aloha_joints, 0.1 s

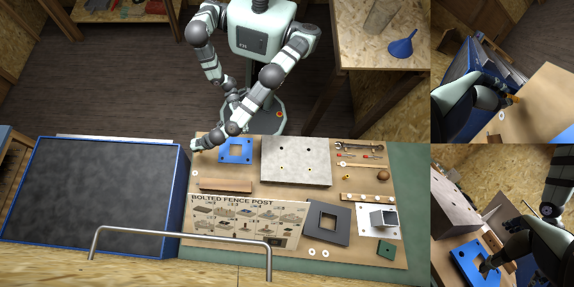R joints 124 -13 25 123 -31 67 -47, 445 101 131, 47 40 -79, 60 51 61, 81, tips 13 -10 103, 18 89 104, 3 90 105, -11 90 102. L joints 110 -8 15 55 -23 -32 -43, 611 -41 101, -1 -1 -100, -34 94 0, 8, tips 12 -30 105, 20 -50 106, 5 -51 105, -8 -35 51. Torso joints 709. Base. Camera 911 286 1136, -31 -24 -92, -43 90 -9
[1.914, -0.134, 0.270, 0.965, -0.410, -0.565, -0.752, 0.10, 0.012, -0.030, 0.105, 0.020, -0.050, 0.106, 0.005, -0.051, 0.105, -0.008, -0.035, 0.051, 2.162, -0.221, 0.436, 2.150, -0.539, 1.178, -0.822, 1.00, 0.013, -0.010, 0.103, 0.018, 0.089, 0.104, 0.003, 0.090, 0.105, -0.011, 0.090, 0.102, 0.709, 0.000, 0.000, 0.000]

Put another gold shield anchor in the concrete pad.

[2.031, -0.081, 0.246, 1.100, -0.459, -0.573, -0.782, 0.00, 0.013, -0.036, 0.103, 0.019, -0.046, 0.105, 0.005, -0.049, 0.104, -0.008, -0.035, 0.050, 2.161, -0.220, 0.439, 2.149, -0.534, 1.177, -0.821, 1.00, 0.013, -0.010, 0.103, 0.018, 0.089, 0.104, 0.003, 0.090, 0.105, -0.011, 0.090, 0.102, 0.709, 0.000, 0.000, 0.000]
